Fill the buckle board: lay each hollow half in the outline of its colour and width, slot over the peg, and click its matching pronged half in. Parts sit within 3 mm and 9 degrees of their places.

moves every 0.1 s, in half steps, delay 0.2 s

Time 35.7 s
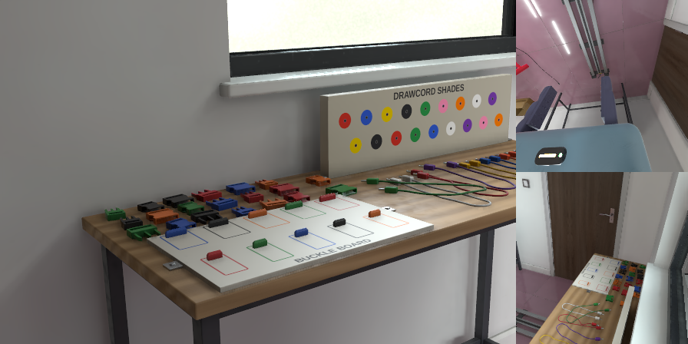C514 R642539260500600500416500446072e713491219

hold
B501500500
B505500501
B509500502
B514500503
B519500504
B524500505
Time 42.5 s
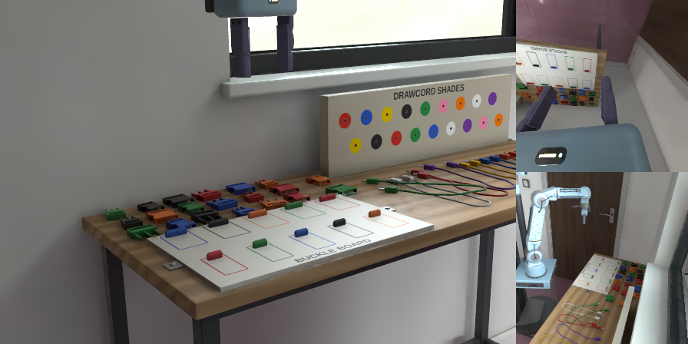C514 R495515422500600500440500420072e575467408

R500462500e500460500
R500468500e500460500
R500478500e500466500
hold
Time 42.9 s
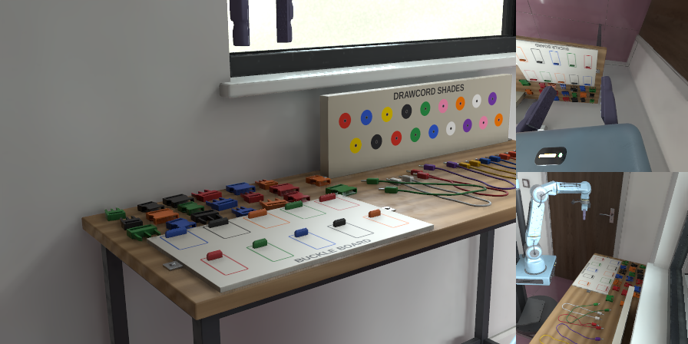C514 R495506422500600500440500420072e575458408

hold
R500500500
hold
hold
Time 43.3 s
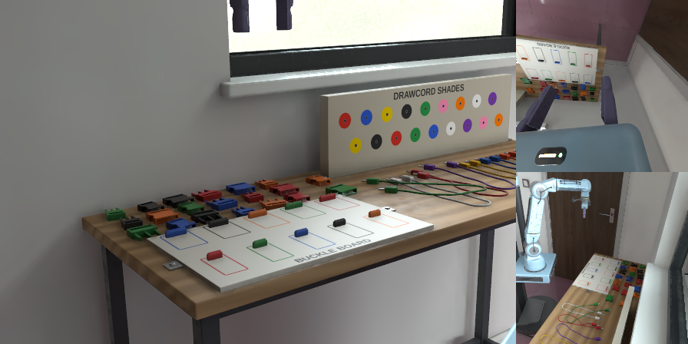C514 R495504423500600500440500420072e575456408

R498506515502514501482
R497514532503528503500
R498526557503544503500
R498536580506556505500
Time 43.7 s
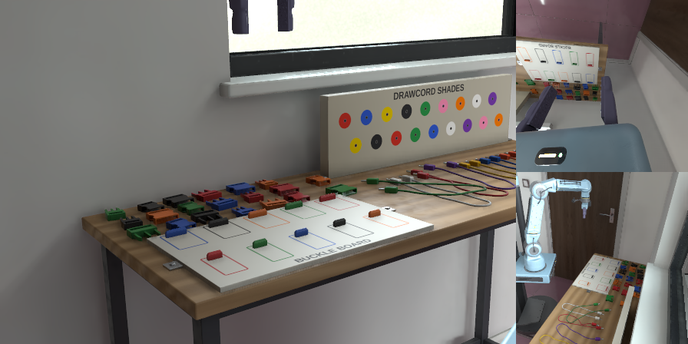C514 R494506426499600501432501427062e575456409

R499542598506562507500
R500544602507564508500
R502542601507564508500
R502542601505562511500
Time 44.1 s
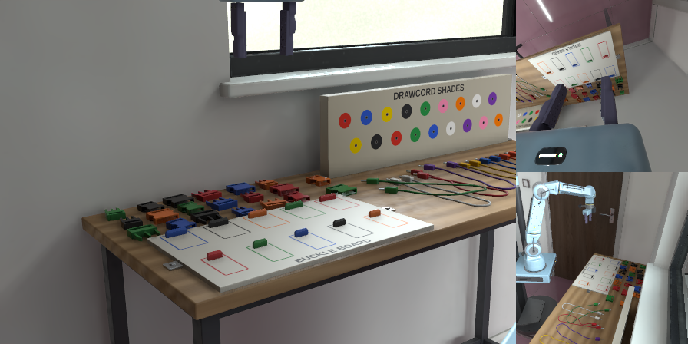C514 R494515445496600507407499463054e572457412

R503542603503562512500
R505544605503562512500
R507544602504562513500
R507542602504562513500
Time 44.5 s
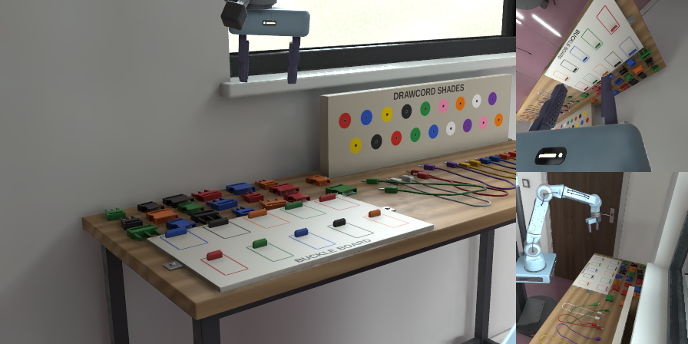C514 R495524468493599512401492510054e567459418

R509542604502562514500
R510544605503562516500
R513542602501560518500
R514542604501560518500
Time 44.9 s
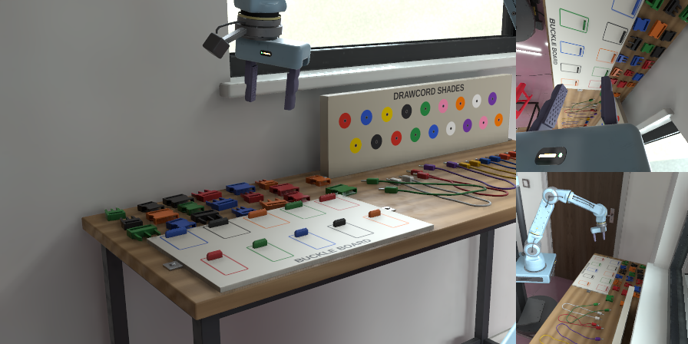C514 R497534490490598519418481553054e560463425

R513542602501560518500
R514544600499560519500
R516544599498560521500
R518544599498560523500
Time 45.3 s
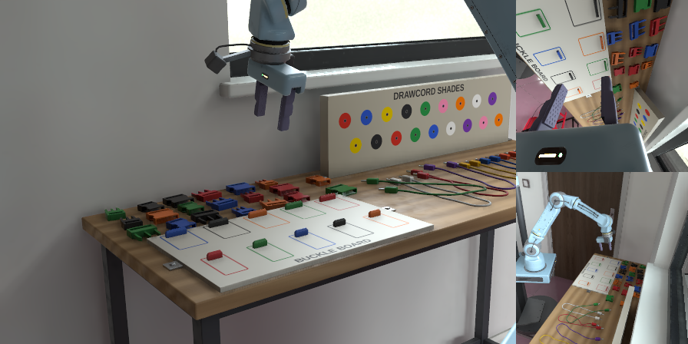C514 R501543513486596525453472584054e552469436

R518546599498560523500
R517548595498558523500
R519548594497558524500
R521550594497558524500
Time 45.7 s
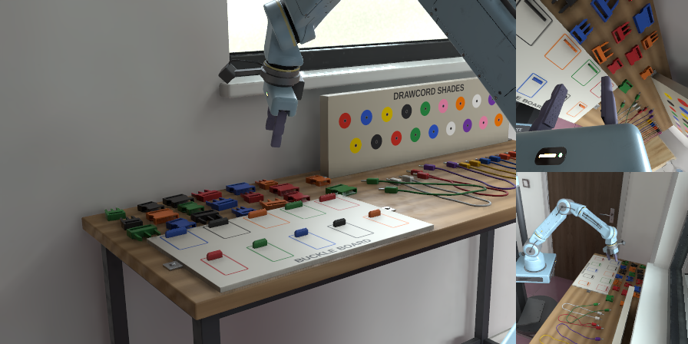C514 R505553534483594531500469595054e546479448

R520550592497556526500
R518552591496556528500
R519554588494556529500
R518558582494556529500
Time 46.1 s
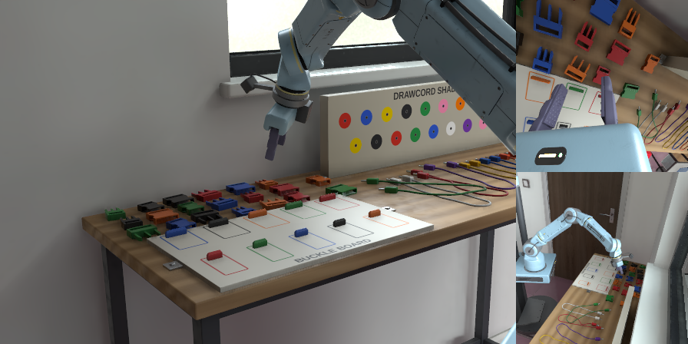C514 R509564555480591537546476586054e543491462

R518558576494554529500
R515554566494552529500
R511542547497540524500
R505528526499526517500
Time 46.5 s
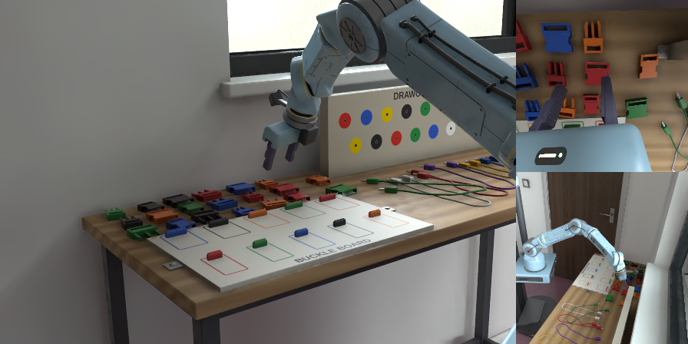C514 R514577571477588541580493560054e542506474

R501512510498514509500
hold
hold
hold
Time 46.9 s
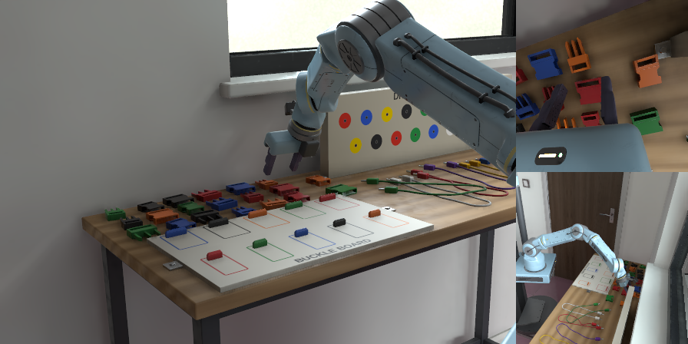C514 R515581575476587543587500549054e542509477

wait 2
R498510494502498499500
R498522492501498498500
R498530494
R499534498
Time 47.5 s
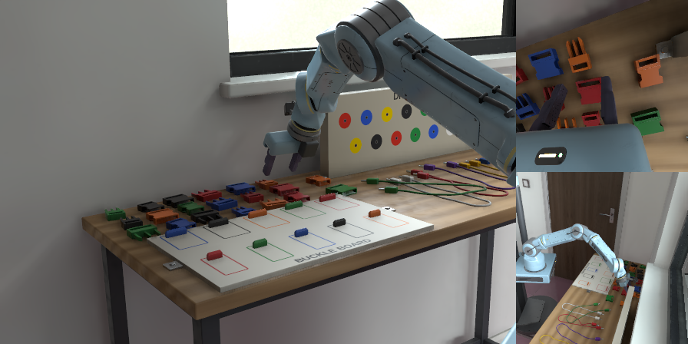C514 R514582574475586544587500550054e541509476

R502528499
R499520498
R498510499500498500500
R496504499
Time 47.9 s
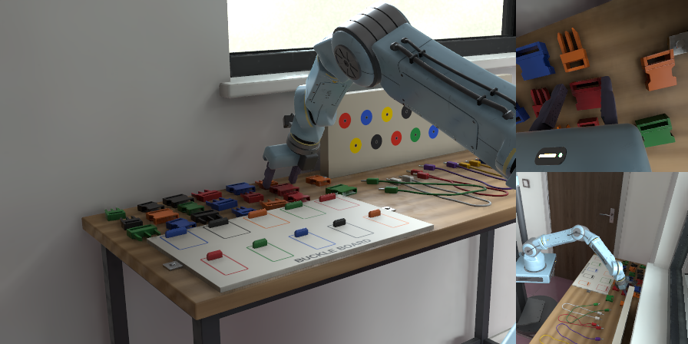C514 R514588574476587544587499550054e541512477

R498502499
R499502498500500500483
hold
R500498500
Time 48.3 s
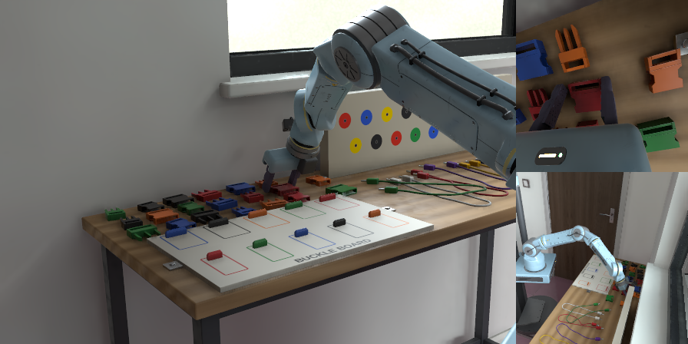C514 R514590573476587543586499550054e540512478

hold
hold
hold
hold
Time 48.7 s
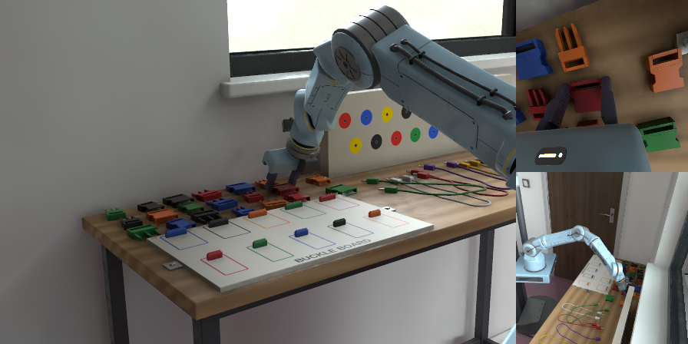C514 R514589573476587543586499550047e540512477

hold
R500482500
R503462497
R515454481
R531462462500498500500
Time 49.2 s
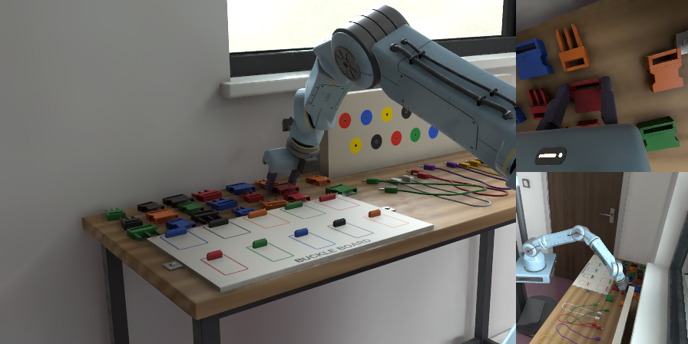C514 R514588573476587543586499550046e541511477

R543472446
R551484437500496500500
R551494433
R554498434499496498500e551438475
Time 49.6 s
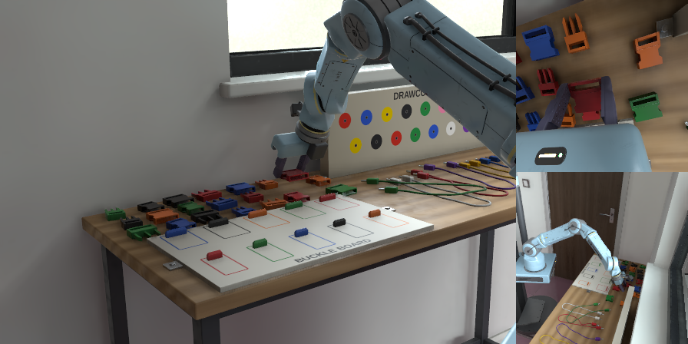C514 R521579564475586544586499551046e546495469

R549506438498496499500e553448483
R545510445498496501500e551460489
R531514462
R519512478500498500500
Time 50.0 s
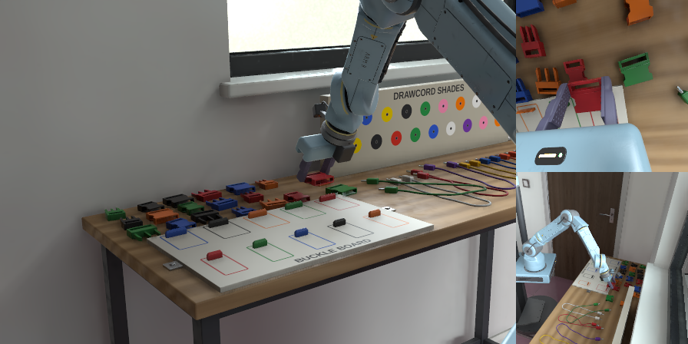C514 R532580551474587542584499554046e558484465

R508508491
hold
hold
R501506502
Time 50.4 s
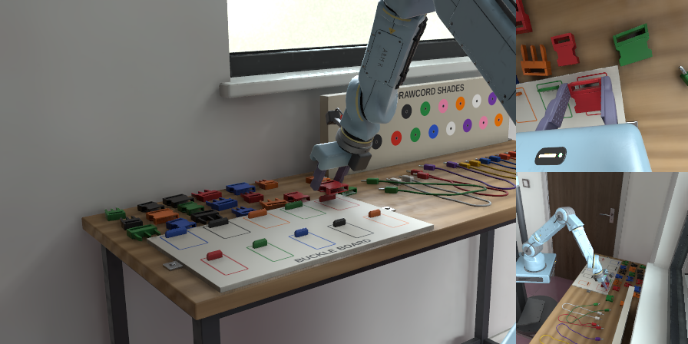C514 R536582546473587542583499555046e561482465

R502512501
R502518501
R502522501
R500520500502500501500
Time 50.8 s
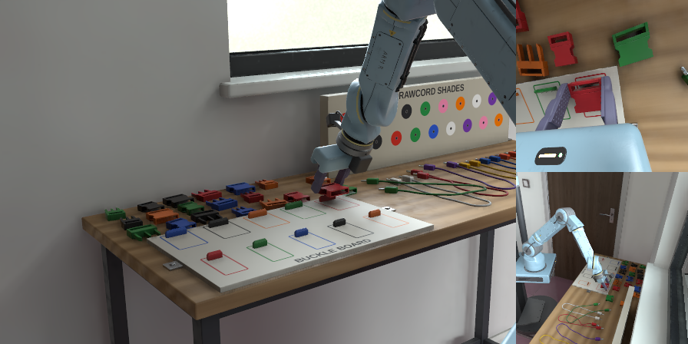C514 R536584546473587542584499555046e561483467

R500518500
R500510500500500500500
hold
hold
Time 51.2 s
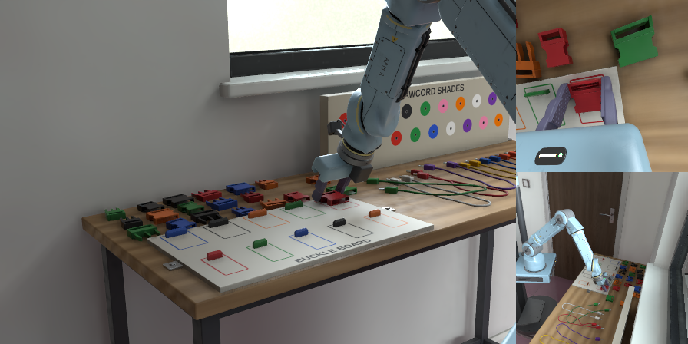C514 R536588547473586543584499555046e564484469

hold
R500500500500500500510
R500500500500500500506
hold
